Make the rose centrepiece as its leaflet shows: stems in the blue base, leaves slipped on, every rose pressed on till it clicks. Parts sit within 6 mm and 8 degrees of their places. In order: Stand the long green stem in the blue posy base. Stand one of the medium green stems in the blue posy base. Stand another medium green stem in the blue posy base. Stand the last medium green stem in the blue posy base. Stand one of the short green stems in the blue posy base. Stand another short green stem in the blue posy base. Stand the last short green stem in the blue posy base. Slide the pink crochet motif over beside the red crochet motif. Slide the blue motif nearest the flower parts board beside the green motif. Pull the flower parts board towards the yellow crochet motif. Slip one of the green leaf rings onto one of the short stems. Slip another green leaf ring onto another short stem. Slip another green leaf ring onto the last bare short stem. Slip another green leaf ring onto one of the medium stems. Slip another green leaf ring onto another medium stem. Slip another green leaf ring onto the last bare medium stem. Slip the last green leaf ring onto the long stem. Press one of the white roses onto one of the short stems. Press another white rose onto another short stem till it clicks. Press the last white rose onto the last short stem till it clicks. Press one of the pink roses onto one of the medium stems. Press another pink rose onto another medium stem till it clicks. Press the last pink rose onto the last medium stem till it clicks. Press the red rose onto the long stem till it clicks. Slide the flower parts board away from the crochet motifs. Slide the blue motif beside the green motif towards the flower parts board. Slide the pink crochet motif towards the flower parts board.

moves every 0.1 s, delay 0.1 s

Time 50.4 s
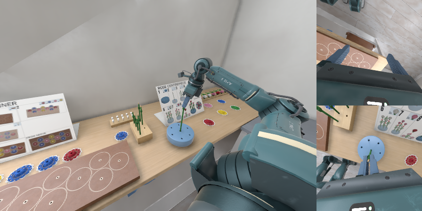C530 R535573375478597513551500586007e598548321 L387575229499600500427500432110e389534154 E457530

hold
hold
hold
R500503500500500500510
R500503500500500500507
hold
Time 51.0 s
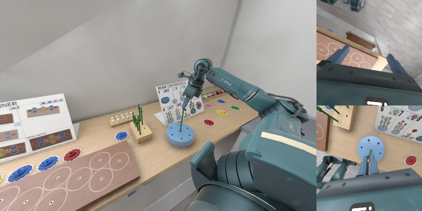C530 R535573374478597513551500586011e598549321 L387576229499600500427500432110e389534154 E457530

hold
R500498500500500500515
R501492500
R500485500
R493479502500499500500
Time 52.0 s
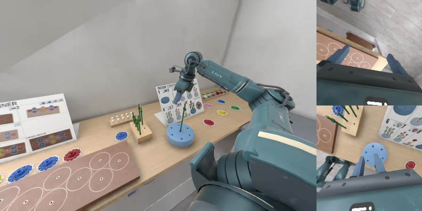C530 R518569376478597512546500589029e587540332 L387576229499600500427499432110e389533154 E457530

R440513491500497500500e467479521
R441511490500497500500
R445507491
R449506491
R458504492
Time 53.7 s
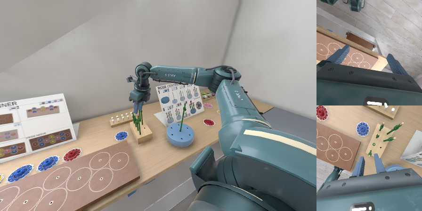C530 R473577369477597510542500591029e558528345 L387576229499600500427500432110e389533154 E457530

R500513500
R500517500e501501500
R500519500
R500517500
R500515500
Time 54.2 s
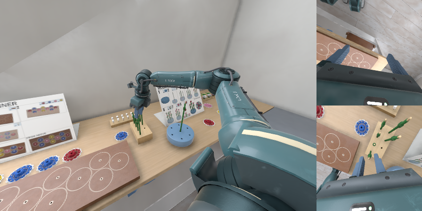C530 R473586369477597510542500591029e558530345 L387576229499600500427500432110e389533154 E457530

R500511500
R500507500
R500503500
hold
R500500500500500500472
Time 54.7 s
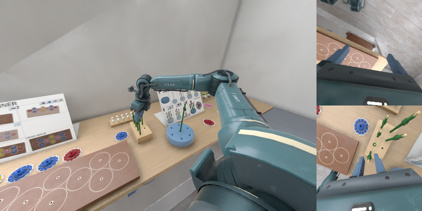C530 R473590369477597510542500591029e558531345 L387576229499600500427500432110e389533154 E457530

hold
hold
hold
hold
hold
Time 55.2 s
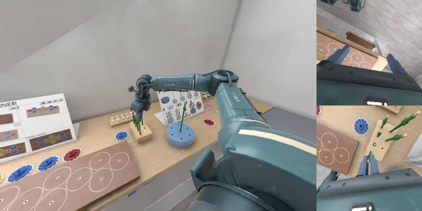C530 R473590369477597510542500591007e558531345 L387576229499600500427500432110e389533154 E457530

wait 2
R500493500
R500484500
R500474500
R503469501
R516470505500501500500
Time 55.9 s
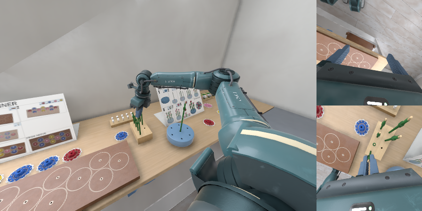C530 R473581369476597510542500591007e559529345 L387576229499600500427500432110e389533154 E457530

R532474510
R546482514500501500500
R554490516
R558494517500501499500
R558495518500502499500
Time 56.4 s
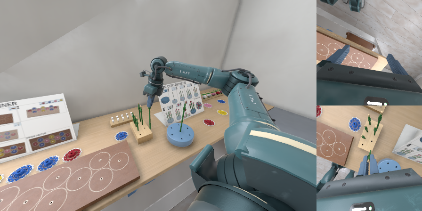C530 R494571375476597511543500590007e576533338 L387576229499600500427500432110e389534154 E457530

R558495518
R558496517500501500500
R559497515500501500500
R558498512500502499500
R554503504500503499500
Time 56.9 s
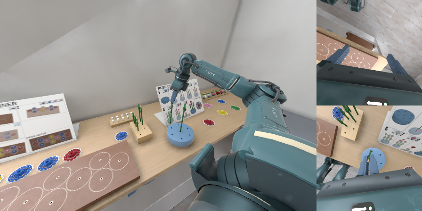C530 R526569384477597512545500589007e591542329 L387576229499600500427500432110e389534154 E457530

R548508496500503500500
R538510491500503500500e517520479
R528510490500503499500e513519483
R518507492500502499500
R512505494
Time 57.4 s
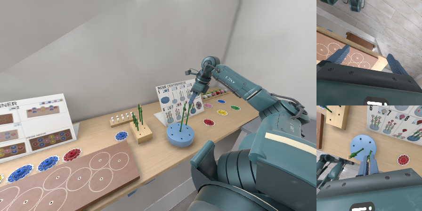C530 R547573381478597513550500586007e600551319 L387576229499600500427500432110e389533154 E457530

R507503496500501500500
R504502498
hold
hold
R500500500
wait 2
R498501501
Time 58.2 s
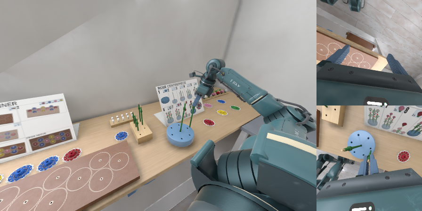C530 R550574380478597513551500586007e601553317 L387576229499600500427500432110e389534154 E457530

R496503503
R496504503500500501500
R497504502
R498503501
R498503501
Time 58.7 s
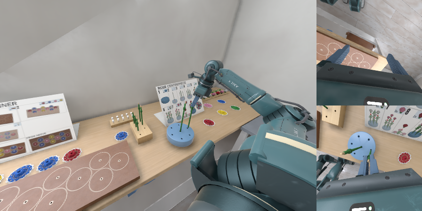C530 R549576381477596513551500586007e601552318 L387576229499600500427500432110e389534154 E457530

R499506501
R500509500
R501512500
R500514500
R500515500
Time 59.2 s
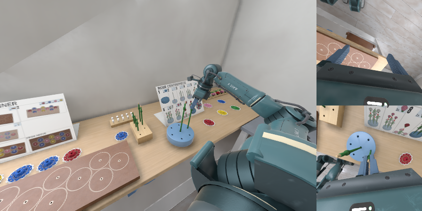C530 R548581381477596514551500586007e602553316 L387576229499600500427500432110e389534154 E457530

R500514500
R500511500
R500508500
hold
hold
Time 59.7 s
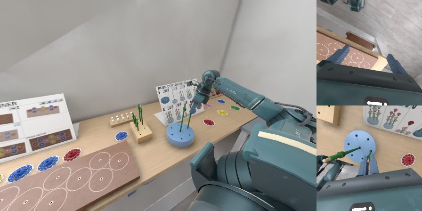C530 R548586381477596514551500586007e602554315 L387576229499600500427500432110e389534154 E457530

R500501500500500500510
R500501500500500500507
hold
hold
R500499500500500500515
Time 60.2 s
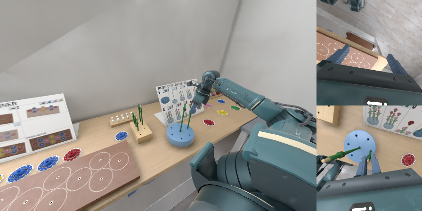C530 R548586381477596514551500586014e602554315 L387576229499600500427500432110e389533154 E457530

R500493499
R500485500
R497476503500501500500
R492472508500504500500
R476479516500509500500
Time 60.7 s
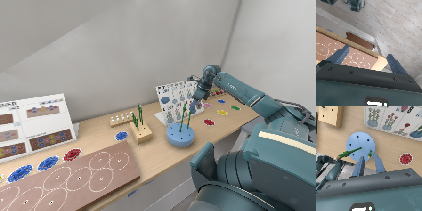C530 R547577383478596514553500585029e600551318 L387576229499600500427500432110e389534154 E457530

R460489523500513500500
R449498520499516500500
R445501512500518500500
R443502506500518500500e469477524
R443502504500518500500
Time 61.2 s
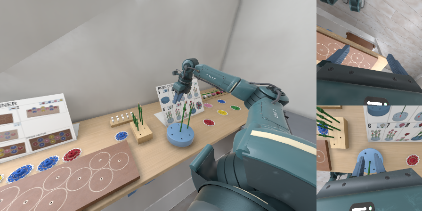C530 R521575391483597519576500565029e585539333 L387576229499600500427499432110e389533154 E457530

R443502504500519500500
R444504503500519500500
R445502503500521500500
R448501501500524501500
R455500500501525501500e455484510
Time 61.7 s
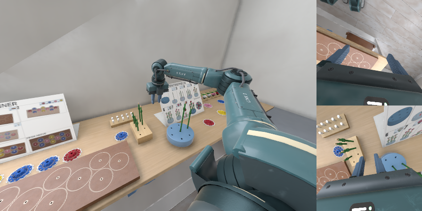C530 R491576392492597523595500531029e561529344 L387576229499600500427499432110e389534154 E457530

R463500499501525500500
R470499498500523500500
R477502498500520500500
R484502499500515500500
R489502500500511500500
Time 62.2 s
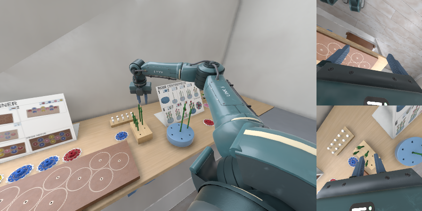C530 R476577392502597525600500495029e545524346 L387576229499600500427499432110e389534154 E457530

R493501500500507500500
R496501500500505500500
R497501500500503501500
R498500500500502500500
R499500500
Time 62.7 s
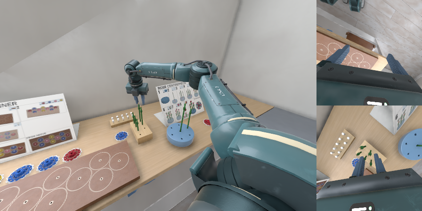C530 R473577392504597525599500484029e539524346 L387576229499600500427500432110e389533154 E457530

hold
hold
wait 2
R500503500
R500508500500500501500
R500514500
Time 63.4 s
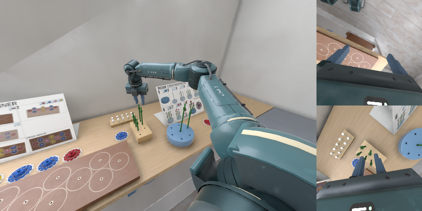C530 R473578392504597525599500483029e539525346 L387576229499600500427500432110e389534154 E457530

R500517500
R500519500
R500518500
R500515500
R500510500
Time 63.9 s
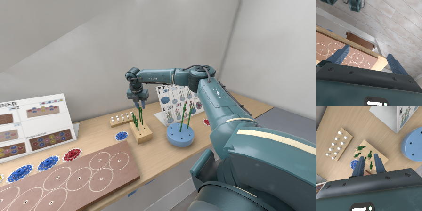C530 R473587392504597525599500483029e539528347 L387576229499600500427500432110e389534154 E457530

R500506500
R500503500
hold
hold
R500500500500500500472
hold
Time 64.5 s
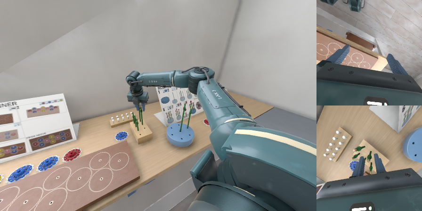C530 R473590392504597525599500483029e539529347 L387576229499600500427500432110e389534154 E457530

hold
hold
hold
hold
hold
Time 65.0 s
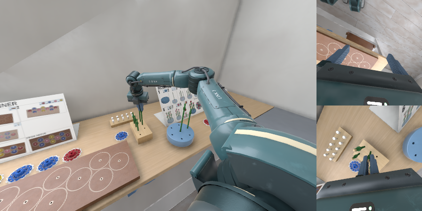C530 R473590392504597525599500483007e539529347 L387576229499600500427500432110e389534154 E457530

hold
R500493500
R500485500
R500477500
R502471499500501500500
R511468497500504500500
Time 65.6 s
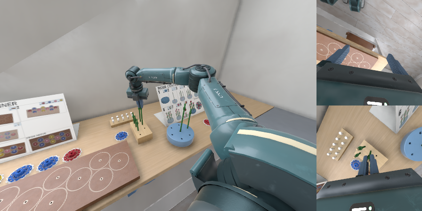C530 R473581391504597525599500483007e539526347 L387576229499600500427500432110e389534154 E457530

R523471494500509500500
R538482490500515500500e531491495
R550494487500519500500
R556501486499521500500
R556503486499522499500
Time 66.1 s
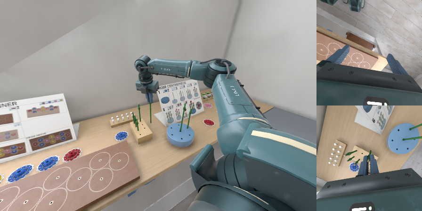C530 R494572386510597523590501456007e558524344 L387576229499600500427500432110e389534154 E457530

R551504487499520499500
R545504488499518499500
R536503491500514499500
R527502493500511499500
R518501495499507500500
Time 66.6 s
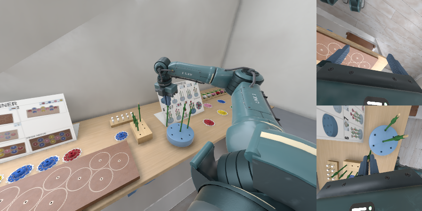C530 R516574380517597519573500431007e574530339 L387576229499600500427500432110e389534154 E457530

R512501497499505500500
R508501498500503500500
R505501499500502500500
hold
hold
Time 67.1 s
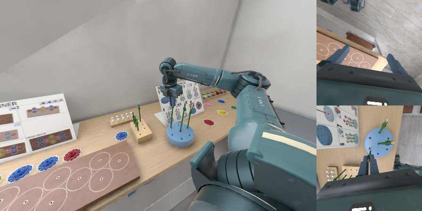C530 R520574379518597517569500427007e577532338 L387576229499600500427500432110e389534154 E457530

R500500500
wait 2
R502501503
R505503507
R505504507
R504504506
R502503504
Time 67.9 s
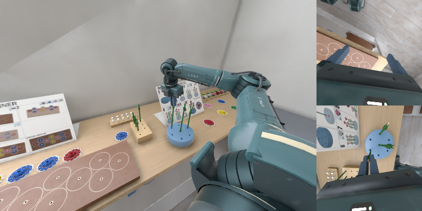C530 R522575382518597517569500428007e578532338 L387576229499600500427500432110e389534154 E457530

R501503502
R500506500
R500509500
R500512500
R500514500
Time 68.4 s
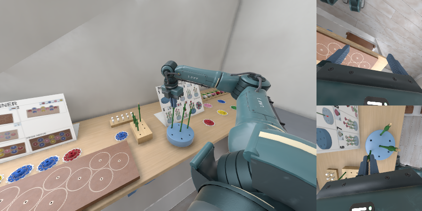C530 R522579383518597517569500428007e578534338 L387576229499600500427500432110e389534154 E457530

R500515500
R500514500
R500512500
R500508500e501498499
R500504500
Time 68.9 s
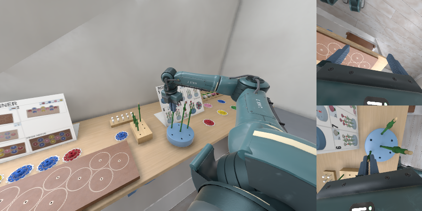C530 R522586383518597517569500428007e578535337 L387576229499600500427500432110e389534154 E457530

hold
hold
R500501500500500500510
R500501500500500500506
hold
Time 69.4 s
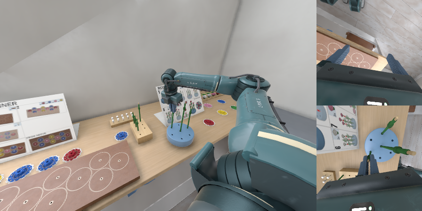C530 R522586383518597517569500428015e578534337 L387576229499600500427500432110e389533154 E457530

hold
R500496500500500500515
R500489499
R497480499500498501500
R492472500500495500500
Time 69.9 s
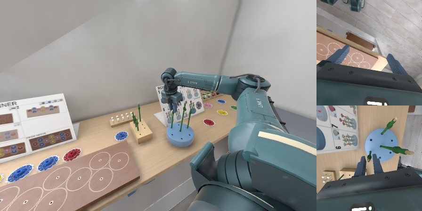C530 R522583382518597517569500428028e578533337 L387576229499600500427500432110e389533154 E457530

R480473506500489500500
R464484512500482500500
R452495517500481500500
R447499519500485500500e454483514
R445500519500490500500e449485512
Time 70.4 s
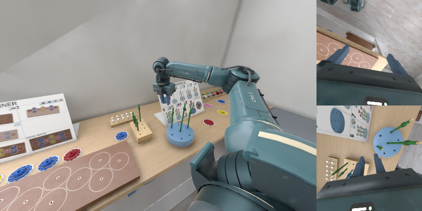C530 R508574387513597520584500445028e567527342 L387576229499600500427499432110e389533154 E457530

R445501519501493500500e445490510
R447502518501495501500
R453502516501497501500
R461503514501498501500
R470504511
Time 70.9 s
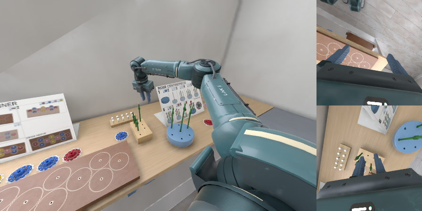C530 R478575397510597522590500457028e534524346 L387576229499600500427499432110e389534154 E457530

R479504508500499500500
R486503506
R491502504
R495501503
R498501502
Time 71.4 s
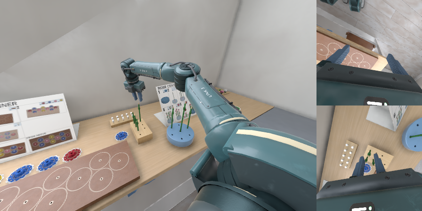C530 R468577400510597522591500458028e524525345 L387576229499600500427500432110e389533154 E457530

hold
hold
R500500500
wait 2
R500504500
R500508500
R500513500
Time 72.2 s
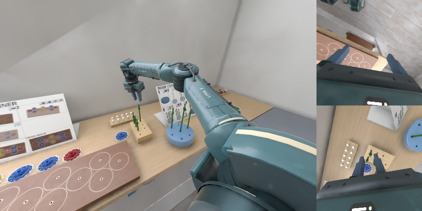C530 R468578401510597522591500458028e524526345 L387576229499600500427500432110e389534154 E457530

R500517500
R500519500
R500518500
R500514500
R500510500
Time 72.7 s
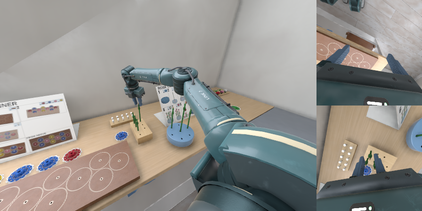C530 R468586401510597522591500458028e524529346 L387576229499600500427500432110e389534154 E457530

R500507500
hold
R500501500
R500500500500500500472
hold
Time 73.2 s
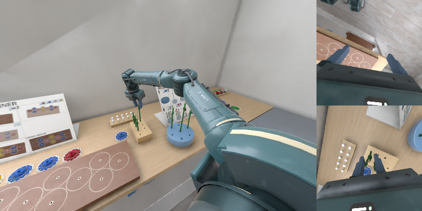C530 R468590401510597522591500458028e524531346 L387576229499600500427500432110e389534154 E457530

hold
hold
hold
hold
hold
hold
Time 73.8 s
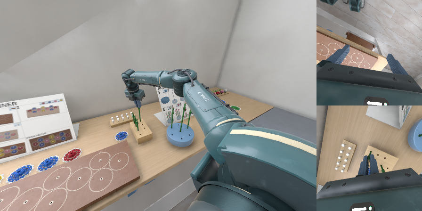C530 R468590401510597522591500458007e524531346 L387576229499600500427500432110e389534154 E457530

R500493500
R500484500
R500475499
R502471498
R512471492
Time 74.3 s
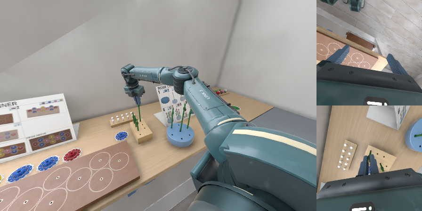C530 R468582400510597522591500458007e524528346 L387576229499600500427500432110e389534154 E457530

R525476483500501500500
R537486475500502500500e550487499
R546495469500503500500
R549500467499503500500
R550501466499503499500
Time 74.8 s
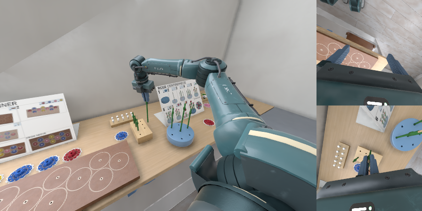C530 R485573389510597523590502456007e545522345 L387576229499600500427500432110e389533154 E457530

R550501466499503499500
R550501466499503499500
R550502466499503500500
R549502467499503500500
R546502470
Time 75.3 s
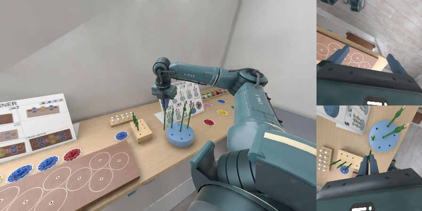C530 R515573369511597522587502451007e580533336 L387575229499600500427500432110e389533154 E457530

R540502473499502499500
R532502478499502499500
R525502483499502499500
R518502488
R512501492
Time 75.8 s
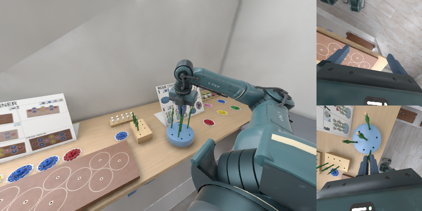C530 R531574358512597521586501448007e593544327 L387575229499600500427500432110e389533154 E457530

R507500496
R504500498
hold
hold
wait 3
R502502503
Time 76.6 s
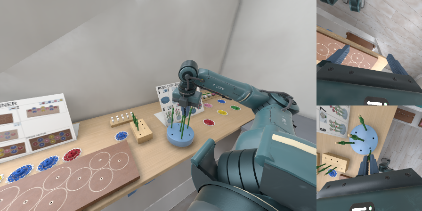C530 R533574357512597521586500448007e594545326 L387575229499600500427500432110e389533154 E457530

R504503506
R505504507
R504504506499500501500
R502503504
R501503502
